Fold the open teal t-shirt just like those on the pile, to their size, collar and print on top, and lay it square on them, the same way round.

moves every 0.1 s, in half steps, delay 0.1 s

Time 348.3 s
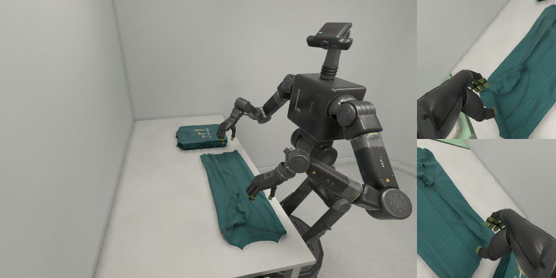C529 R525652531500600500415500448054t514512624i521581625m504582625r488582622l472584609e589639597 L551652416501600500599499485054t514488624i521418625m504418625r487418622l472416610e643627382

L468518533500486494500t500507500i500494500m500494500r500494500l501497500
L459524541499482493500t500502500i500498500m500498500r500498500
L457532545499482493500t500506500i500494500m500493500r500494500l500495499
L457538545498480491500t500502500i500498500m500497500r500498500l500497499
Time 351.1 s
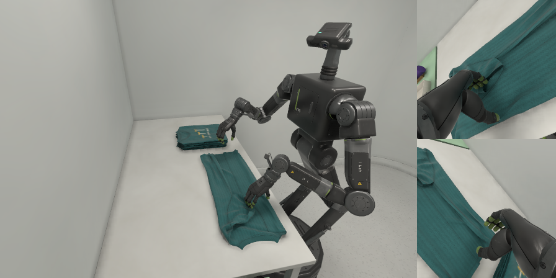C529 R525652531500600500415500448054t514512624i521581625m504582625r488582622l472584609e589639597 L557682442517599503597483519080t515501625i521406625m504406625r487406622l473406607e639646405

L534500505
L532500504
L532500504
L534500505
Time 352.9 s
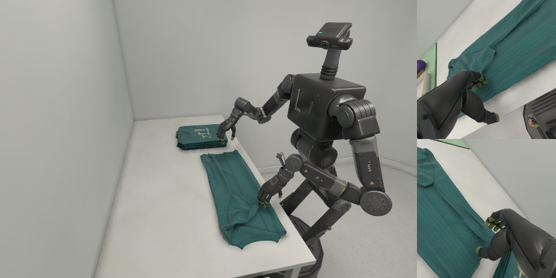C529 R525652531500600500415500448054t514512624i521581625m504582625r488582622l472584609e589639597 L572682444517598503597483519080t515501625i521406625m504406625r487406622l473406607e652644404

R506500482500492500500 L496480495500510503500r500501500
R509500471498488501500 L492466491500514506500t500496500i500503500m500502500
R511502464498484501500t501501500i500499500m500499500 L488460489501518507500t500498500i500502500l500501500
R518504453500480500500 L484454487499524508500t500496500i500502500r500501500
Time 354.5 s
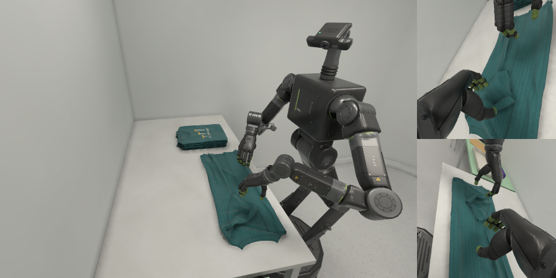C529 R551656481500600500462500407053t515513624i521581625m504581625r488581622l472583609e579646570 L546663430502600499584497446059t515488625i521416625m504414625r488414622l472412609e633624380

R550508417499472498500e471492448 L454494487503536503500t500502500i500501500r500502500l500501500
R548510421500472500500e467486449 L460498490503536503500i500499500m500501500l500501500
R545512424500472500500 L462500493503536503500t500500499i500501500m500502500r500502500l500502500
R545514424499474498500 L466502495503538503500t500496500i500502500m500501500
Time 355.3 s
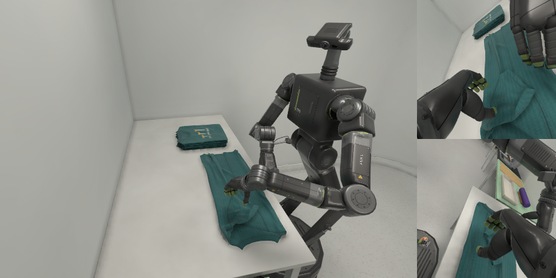C529 R569662449500600500500500400053t515513624i521581625m504581625r488581622l472583609e573645545 L530663425499600503548503412053t515487624i521419625m504418625r488418622l473415609e615623383

R536514437497478500500e465468453 L477508498501532502500t500499500l500501500
R531514447497482500500e460464463 L482510497501528502500t500500501
R527512455497484500500e467466465 L486508499501524502500
R521508469500488500500e478474471 L492508499500518500500
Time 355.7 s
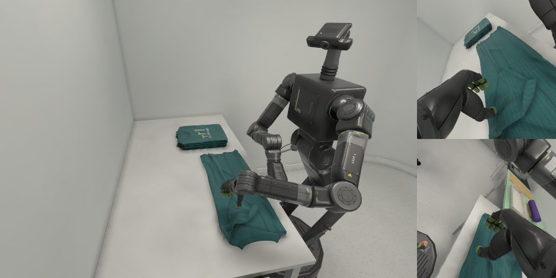C529 R576665436500600500515500401053t515513624i521581625m504581625r488581622l472583609e568639536 L526666424498600505528505404053t515487624i521419625m504419625r488419622l473417609e606623386

R517504477500492500500e486480478 L494504502500514500500
R509502489 L498502501
hold
R501498502
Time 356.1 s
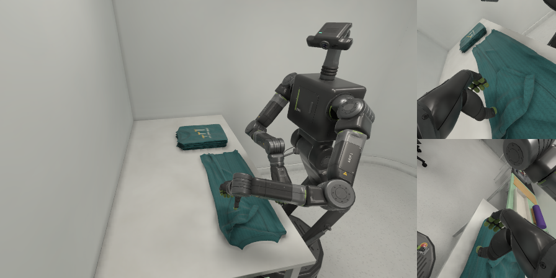C529 R579666432500600500519500402053t515513624i521581625m504581625r488581622l472583609e565635531 L524667424499600505520505402053t515487625i521419625m504419625r488419622l473417609e602623388

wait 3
R503498503500498500500
R504496505 L503496503
hold
hold
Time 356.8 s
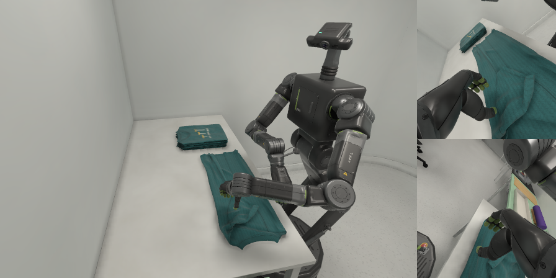C529 R579666432500600500520500402053t515513624i521581625m504581625r488581622l472583609e565635531 L524667424499600505520505402053t515487625i521419625m504419625r488419622l473417609e602623388

hold
B501504500
B506514500
B511527500
R499502493500500500500 L499502493 B516537500
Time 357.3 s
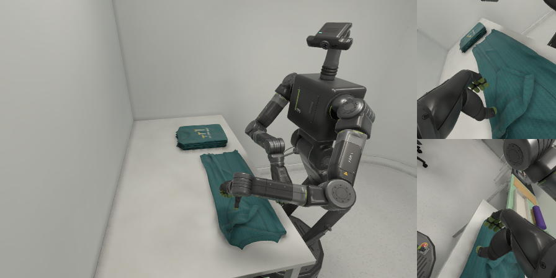C529 R579666431500600499520499402053t515513624i521581625m504581625r488581622l472583609e564635528 L524666423499600504520505402053t515487625i521419625m504419625r488419622l473417609e602623386

B518543500
B517542500
B513533500
B508521500
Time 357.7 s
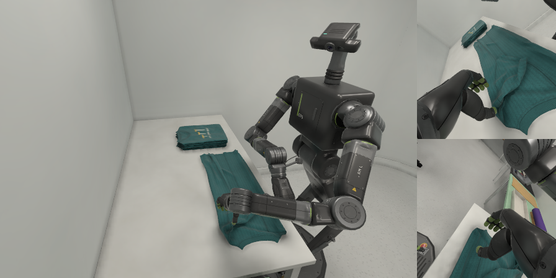C529 R575667411500600500520500402053t515513624i521581625m504581625r488581622l472583609e561635511 L520667403499600505520505402053t515487625i521419625m504419625r488419622l473417609e598623368

hold
hold
hold
hold
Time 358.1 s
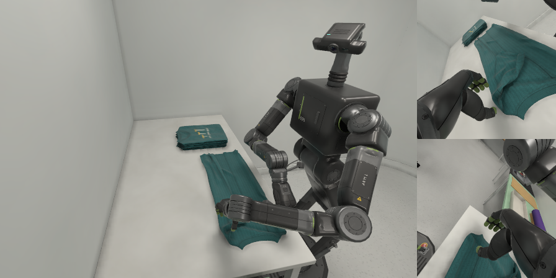C529 R574666406500600499520499402053t515513624i521581625m504581625r488581622l472583609e560636506 L520667399499600505520505402053t515487625i521419625m504419625r488419622l473417609e597623362

hold
hold
hold
R502496506 L502496506
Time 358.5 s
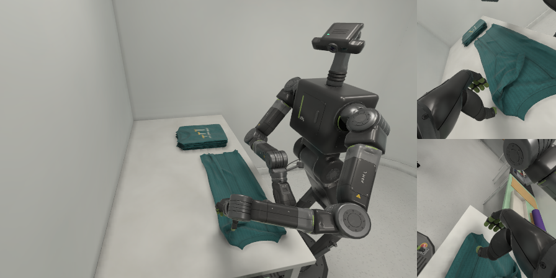C529 R574666406500600500520500402053t515513624i521581625m504581625r488581622l472583609e560635505 L520667398499600505520505402053t515487625i521419625m504419625r488419622l473417609e597623362

hold
hold
hold
R501508502e497498500 L501508502
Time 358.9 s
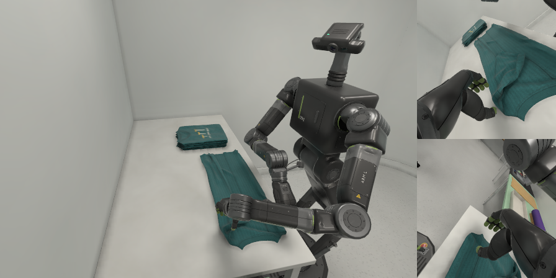C529 R574666406500600499520499402053t515513624i521581625m504581625r488581622l472583609e560635505 L520667399499600505520505402053t515487625i521419625m504419625r488419622l473417609e597623362

R501518502e493494504 L501518502
R501532504e487490506 L503530503
R498538504e482488507 L501536504
R500544506e481488506 L501542504
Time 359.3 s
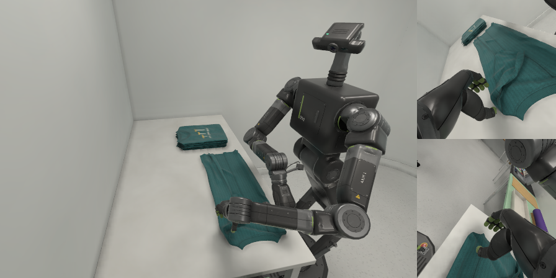C529 R574671406500600500520500402053t515513624i521581625m504581625r488581622l472583609e558634507 L520671398499600505520505402053t515487625i521419625m504419625r488419622l473417609e597624364

R501544504e484488503 L501544502
R500544503500500500500e487488500 L501544502
R500542503e497496500 L503540503
R500536503e503504500 L503534503
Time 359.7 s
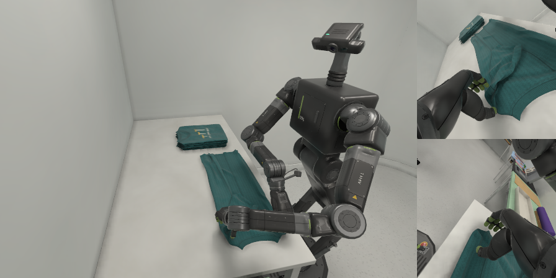C529 R574679407500600500520500402053t515513624i521581625m504581625r488581622l472583609e555632507 L520679399499600505520505402053t515487625i521419625m504419625r488419622l473417609e597626366

R501528504 L501524502
R501514504 L501512502
hold
R501498502
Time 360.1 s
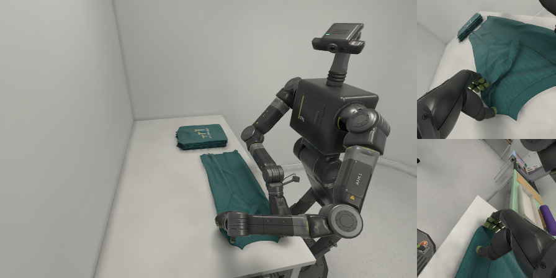C529 R574685407500600500520500402053t515513624i521581625m504581625r488581622l472583609e556633508 L520685399499600505520505402053t515487625i521419625m504419625r488419622l473417609e597628367

L500498503
hold
R501502502 L501502504
R501508502 L503508503
R503512503 L503516503
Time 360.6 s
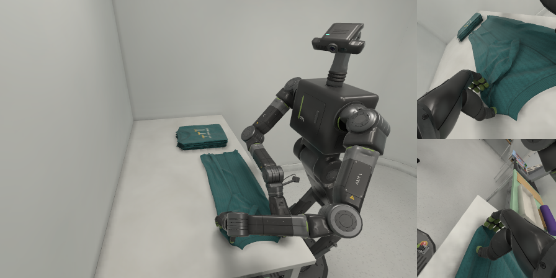C529 R573686407500600500520500402053t515513624i521581625m504581625r488581622l472583609e556633508 L520686399499600505520505402053t515487625i521419625m504419625r488419622l473417609e597628368

R503514503 L501518502
R501514502 L501516502
R500510503 L501510502t500501500
R500508503
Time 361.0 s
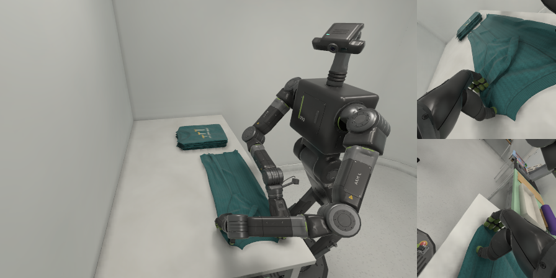C529 R574688407500600500520500402053t515513624i521581625m504581625r488581622l472583609e557634507 L520688399499600505520505402053t515487625i521419625m504419625r488419622l473417609e597629369

L501508502
R500506503 Li500499500
L503506500
Lt499500499
R500504503
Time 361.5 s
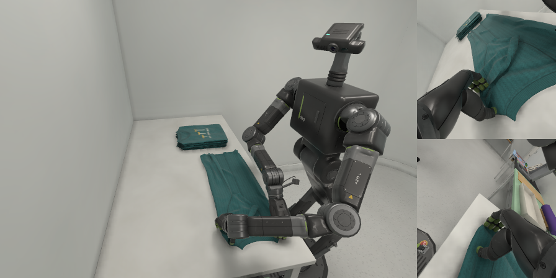C529 R574688407500600500520500402053t515512624i521581625m504581625r488581622l472583609e557634507 L520688399499600505520505402053t515487625i521419625m504419625r488419622l473417609e597629369

hold
L501504502
hold
L501506502t499501501
hold
Lm500500501
Rm500501500
Rt500502501m500501501
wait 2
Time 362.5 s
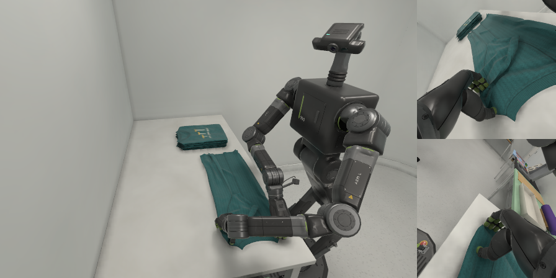C529 R574688407500600500520500402053t515512625i521581625m504581626r488581622l472583609e557634507 L520688399499600505520505402053t515487624i521419625m504419626r488419622l473417609e597629369

hold
Rt500503500i500498500m500498500r500498500l500498500 Lt500498500i500502500m500502499r500502500l500502500
Rt501507499i500496500m500497499r500494500l500494500 L501506502t500493499i500504500m500503499r500507500l500506500
Rt501515498i500492500m500495499l500494500 Lt501486498i500507499m500504499l500506500
Rt501521496i500490499m500494499r500495500l500495500 Lt501481497i500510499m500505499l500505500
R500504503t501517497i500492499m500494499r500495500l500496500 Lt501485497i500510499m500506499r500504500l500504500
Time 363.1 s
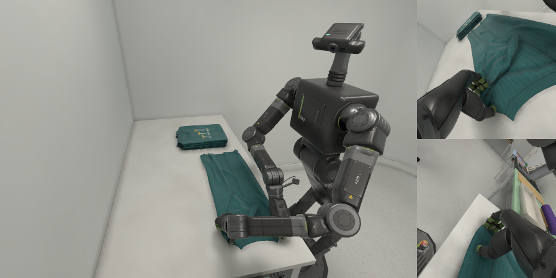C529 R574688407500600500520500402045t515517624i521576625m504578625r488576622l472578609e557634507 L519688399499600505520505402045t515481624i521422625m504422625r488424622l472422609e596629369

Rt501508499m500494500r500494500l500494500 Lt500493499m500505500r500505500l500505500
Rt500500501r500494500l500494500 L504506499t500501501i500504500m500504500r500506500l500505500
R503504503t500498501r500495500l500495500 Lt499504502m500502501l500504500
Rt500497501m500498500r500496500l500496500 Lt499504502m500502501r500503500l500504500
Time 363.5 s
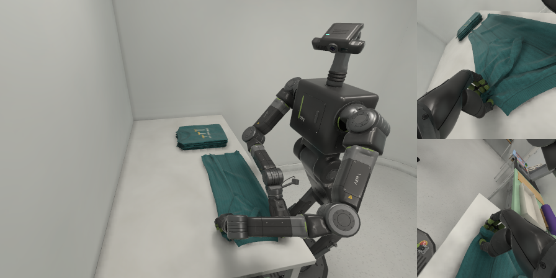C529 R574688407500600500520500402025t515530623i521569624m504572625r488570622l472571609e557634507 L519688399499600506520506402026t516469622i521429624m504428624r488430622l472428609e597629369

Ri500500501m500498500r500497500 Lt499504501i500501501r500503500
Rt501496501
Rt501495501i500501500m500501500r500501500l500502500 Lt500504500i500500501m500499500r500499500l500499500
Rt500492501i500504500m500503500r500506500l500506500 Lt500506501i500497500m500498500r500494500l500494500
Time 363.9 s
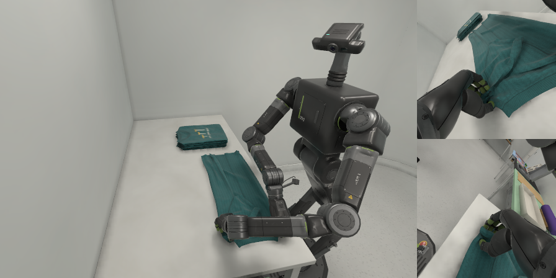C529 R574688407500600500520500402026t515529623i521569625m504570625r488566622l472568609e557634507 L519688399498600506520506402029t515473624i521430625m504429625r488434622l472432609e597629369

Rt500491501i500506500m500504500r500509500l501509500 Lt500507501i500496500m500496500r500492500l500492500
Rt500491501m500504500 Lt500506501i500496500r500493500l500493500
R498506504t501491501 Lt500506501i500496501
Rt501494501i500498500m500499500r500499500l500499500 Lt500504501i500499501m500500501r500501500l500501500
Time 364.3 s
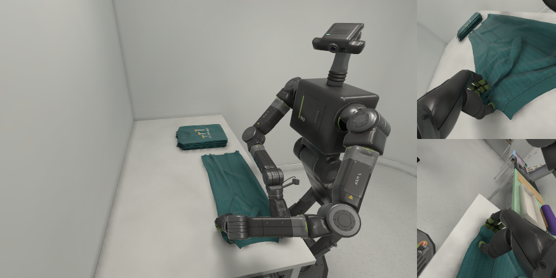C529 R574688407500600500520500402035t514524623i521574625m504574625r488574622l473576609e557634507 L520688399498600506520506402036t515477624i521427625m504426625r488426622l472424609e597629369

Rt501498501i500500501m500501500r500497500
Rt501505500i500498500m500499500r500495500l500496500
Rt501512499i500495499m500498500 Lt500503500m500501500
Rt502518496i500491498m500495499l500497500 L503506500t500499500i500501500m500503500r500502500l500502500
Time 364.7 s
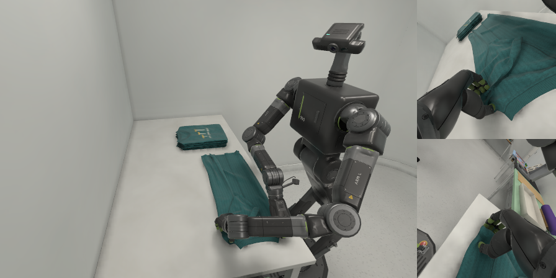C529 R574688407500600500520500402035t515524624i521573625m504574625r488571622l473574609e557634507 L520688399498600505520506402037t515479625i521428626m504427626r488427622l472425609e597629369

R500504503t502522494i500489498m500493499r500498500l500498500 Lt501494499i500503499m500502499r500506500l500506500
Rt502514496r500497500l500497500 Lt501488498i500506499m500503499
Rt500503500i500497500r500496500l500496500 Lt501484497i500508499m500504499
R501504504t500496502i500500501r500496500l500495500 L503506500r500502500l500502500
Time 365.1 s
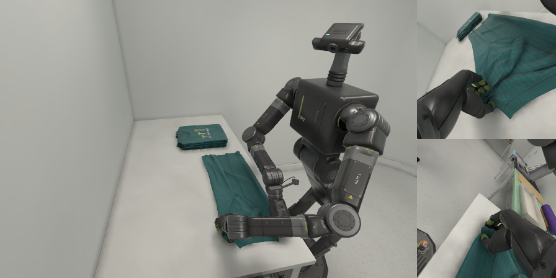C529 R574689407500600500520500402009t516542620i521563624m504568624r488568622l473570609e557634507 L520688399499600506520506402027t516471623i521430625m504430625r488432622l472430609e597629369

Rt499494503i500501501m500498501r500497500 Lt500496499r500503500l500503500
Rt499494502r500497500l500497500 L502506499t500501500m500502500r500504500l500504500
R500506503t500494502i500501500r500497500l500498500 Lt499503501i500502500
Rt500495502l500498500 Lt499503501m500501500
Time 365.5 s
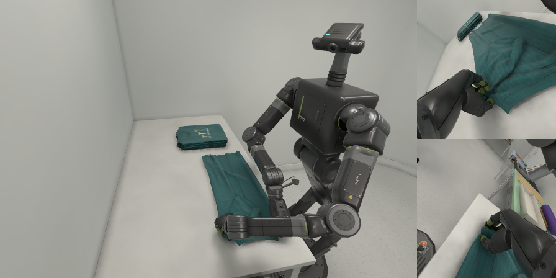C529 R574689407500600499520499402013t515538622i521565625m504567625r488564622l472566609e557634507 L519688399499600506520506402019t516467622i521433625m504432624r488436622l472434609e597629369

Rt500494502i500501500r500500499l500501500 Lt499503501i500501500r500499500l500499500
R500506506t500491502i500502500m500502500r500504500l500504500 Lt500505501i500499500m500499500r500496500l500496500
Rt500488502i500503500r500506500l500506500 Lt500505501m500499501r500495500l501495500
Rt500488502r500505500l500505500 Lt500505501i500499501r500496500
Rt500488502m500502501 L503508500t499504501i500499501l500498500
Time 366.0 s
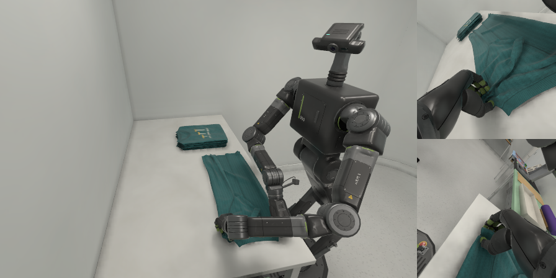C529 R574688406500600499520499402018t515534623i521567625m504568625r488566622l472568609e558634507 L519688399499600506520506402025t515472624i521432625m504432625r488433622l472431609e597629369

R500506506t500493502i500499501m500499501r500499500l500499500 Lt500501501i500500501m500502501r500501500l500501500
Rt500500501m500500501r500496500l500495500 L503508500t500496500i500501500m500501500r500506500l500505500
R497506505t501508499i500496499m500498499 L502506499t501489498i500505499m500503499l500506500
Rt501515496i499492497m500495498r500496500l500496500 Lt501485496i500507498m500504498r500505500l500505500
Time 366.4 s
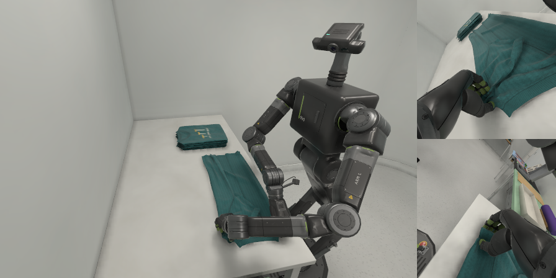C529 R574688407500600500520500402023t515530623i521568626m504568626r488567622l472569609e557634507 L520688399498600506520506402026t515473625i521433625m504433626r488433622l473431609e597629369

R498506504t501515496i499492498 Lm500504499
Rt501512496i500494498m500496499 L503506500t500489496i500508498m500504499
Rt502512495i500493498m500495499r500498500l500498500 L503506500t501488496i500509498m500504499l500501500
Rt502515494i500491498m500494499r500498500 Lt502480491i499514496m500506498r500501500
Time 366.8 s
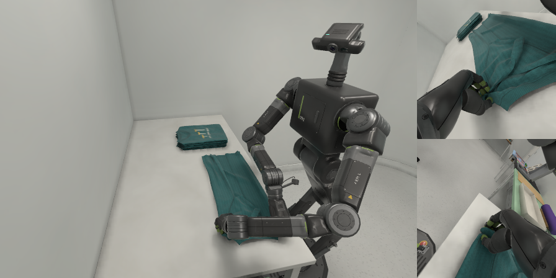C529 R574689407500600500520500402006t515542621i520561624m504565624r488563622l472565609e557634507 L519688399499600506520506402012t516462622i521435624m504436624r488438622l472436609e597629369

Rt503517492i500490497m500493498r500498500 Lt503477489i499516495m500508498l500501500
R500504503t503522489i499486495m501492498r500498500l500498500 Lt503475487i499518494m501509497r500502500l500501500
R500506503t503521490r500498500l500498500 Lt503477488l500502500
Rt503518492i499488496r500498500l500498500 Lt503479489r500503500l500502500
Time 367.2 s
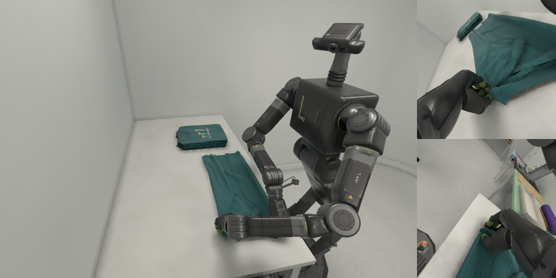C529 R574689407500600499520499402003t516544621i520561624m504562624r488560622l472562609e557634507 L519688399498600506520506402003t516456620i521438624m504438624r488440622l472438609e597629369

Rt503521489i500486495m500492497r500498500 Lt503478489m500509498l500502500
Rt503522489i500485495m500491497r500498500l501498500 Lt503477488i499518494m500509497l500502500
Rt504525487i500483494m500490497 Lt503475486i499520493m500510497r500502500
Rt504527485i499482493 L503508497t504473485i499521492m500511496l500502500
R501506504t504528484i499481492m501489496r500498500l500499500 Lt504472484
Ri499480492m501488496 Li499522492m501511496r500502499
Rt505529483 Li498522491l500501500
R501504504l500499500 L504506499t503471483m501512495
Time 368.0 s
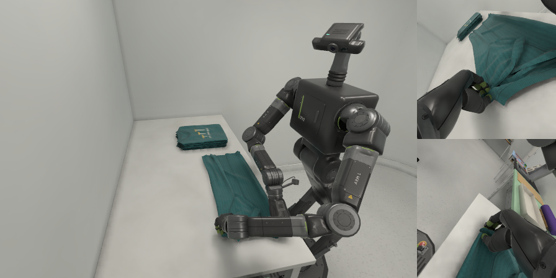C529 R574689407500600499520499402002t516544621i522561625m504562625r488557622l473559609e557634507 L519688399498600506520506402002t517456621i523439625m504440625r487443622l472442609e596629369

Li498522491r500502500l500501500
R501506504i498479491m500488495r500499500
hold
Rt504530482 L503508500t502470483l500501500
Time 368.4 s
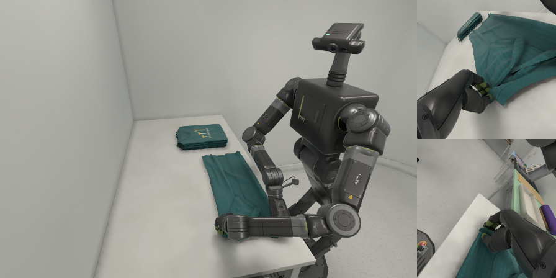C529 R574689407500600499520499402002t517544621i524560625m504561625r488557622l473558609e557634507 L519688399498600506520506402001t518456621i524440625m504440625r487445622l472443609e597629369

Ri494480492l500499500 Lt502470483
hold
Lm500512495r500501500
Ri500479491m501488495r500499499
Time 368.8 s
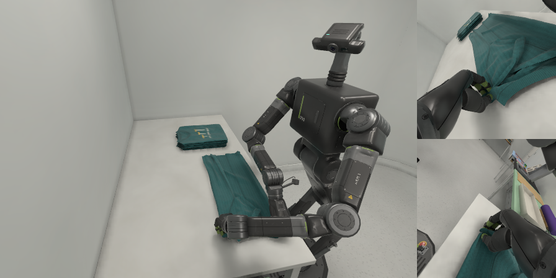C529 R574689407500600499520499402002t515544621i520560625m504561625r488556622l472557609e558634507 L519688399498600506520506402001t519456621i526440625m504441625r487445622l472444609e596629369

Rt505530482 Lt501470482
Rr500499500 Li494522491
hold
Rt503531482 Lt502469482
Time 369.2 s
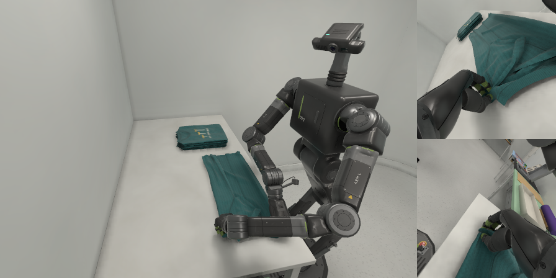C529 R574689407500600499520499402002t518544621i525560625m505561625r487556621l472557609e557634507 L519688399498600506520506402001t519456621i525440625m504441625r487446622l472444609e596629369

Li496523490r500501500l500501500
R501502504 L503504500
R501496507m500487495 L501498502i499524490
R501486510 L501488504
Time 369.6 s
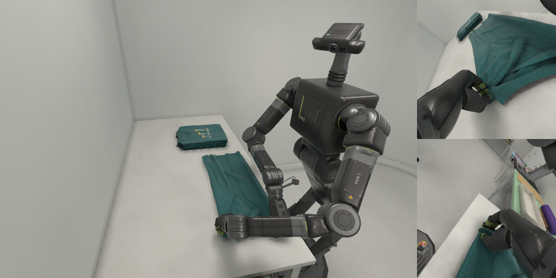C529 R574688407500600499520499402002t518544621i526560625m505561625r487555622l472557609e557634507 L520688399499600506520506402000t516456621i516439625m503441625r487446622l472445609e597629369

R498474513499500498500r500499500l500499500 L499478508496502498500
R497462515i494479491 L499466511m501512495
R499454520496502498500 L497456515
R498448523 L497450518497500500500r500501500
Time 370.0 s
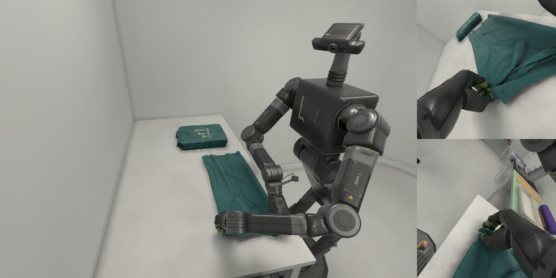C529 R573684409500600499520499402001t517544622i523560625m505561626r487555622l472556609e556633510 L519685400499600504519504402000t521456622i525439626m503442625r487447622l472445609e596628368

R495446528497500500500 L497446524l501501500
R495442531497498500500t506531482 L495442528497500500500
R494440536496500498500 L495440534
R494440539496500498500 L494440536497500497500
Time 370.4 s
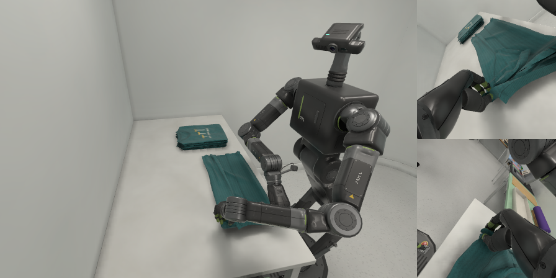C529 R572674413501600496520496402001t514544621i517561625m504560625r487555622l472556609e552631515 L518674404500600502519502402000t521456622i525439626m503443625r487448622l473446609e595626367

R494442542i503477491 L493442541
R494444542497500500500 L493444541497500500500
R494444542497500500500i498477490m500487494r500499500 L493444541497500500500
R493442541496500498500t503532481i490482492m500487494r500498500l500499500 L494442539497500500500
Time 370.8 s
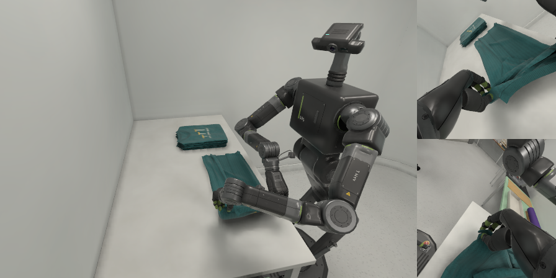C529 R571663421501600494520494402000t517545622i530557625m504560625r487555622l472556609e548628523 L517663411501600501520501402000t521456622i525439626m503443625r487448622l473446609e591624367

R494444542496500498500i490485493 L494442542497500500500
R494446542i493482492l500499500 L494444542497500500500
R494446542497500500500i497480491m502486494 L492444543497500500500
R492446543497500500500l500499500 L492446543496500498500
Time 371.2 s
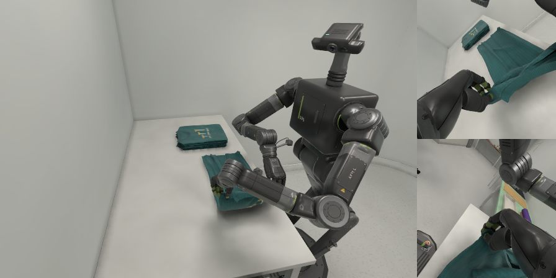C529 R569652429502600491519491402000t511548620i523557625m503561626r487553622l472555609e545625531 L515652419501600499520499402000t521456622i525439626m503443625r487448622l473446609e586621369

R492446546497500500500m502485493r500499499 L492448546496500498500
R494448548497500500500i491487494l500499500 L492448546494500500500
R494450548496500498500m501484493 L492448549
R494454548496500498500i493485493r500499500 L492454549497500500500
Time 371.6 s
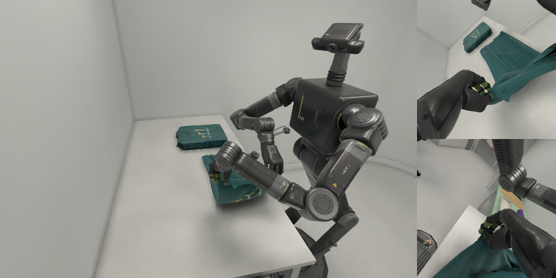C529 R567641438502599489519488403000t512549620i527553624m504561626r487553621l472554609e542620538 L513642427502600496520496402000t521456622i525439626m503443625r487448622l473446609e579617373

R492460546496498498500i498482491 L494462545496500498500
R492466543t513527484 L494466542494500500500
R494472536497500500500 L494472536
R498478531497500500500 L496478532497500500500
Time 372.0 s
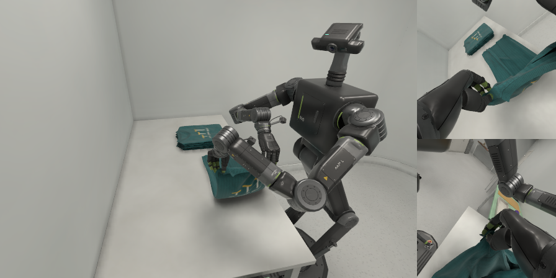C529 R565633447503599486520485403000t505550619i518555624m502563628r487553622l472554609e542616548 L511634436502600493520493402000t521456622i525439626m503443625r487448622l473446609e572614378

R498484525 L498482525t500468482
R499488517 L499486517
R499492508 Lt500468481i495524490
Li494525489m501512494r500501500l500501500
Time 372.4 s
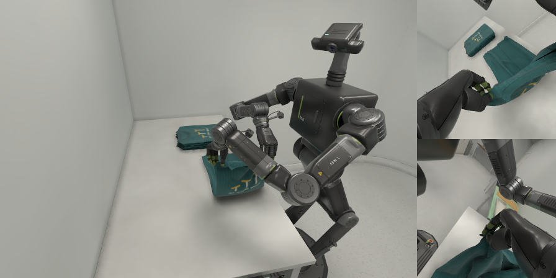C529 R565630452503599484519484403000t505550619i518555624m502563628r487553622l472554609e542613554 L510630442502600491519491402000t521455622i524439626m503442625r487448622l473446609e568611382

Li498527489
hold
Lt500468481
Lm502512495
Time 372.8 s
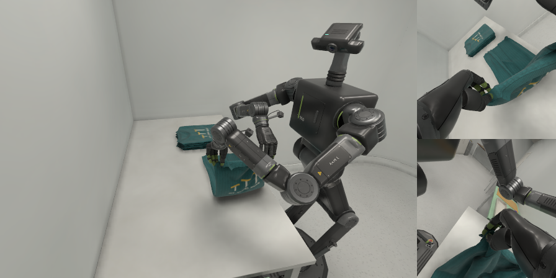C529 R564629452503599484519484403000t505550619i518555624m502563628r487553622l472554609e542613554 L510630442502600492520491402000t521455622i523439627m503443625r487448622l473447609e568612382

Lr500501500
R504500499 Lt500467480
hold
Lt500467480
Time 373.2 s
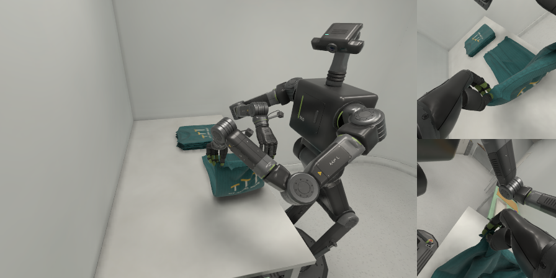C529 R564630452503599484519484403000t505550619i518555624m502563628r487553622l472554609e542613554 L510630442502600492520491402000t521455622i523439627m505443625r487449622l473447609e569612382

Lm500513494
L503498500
Ll500501500
hold
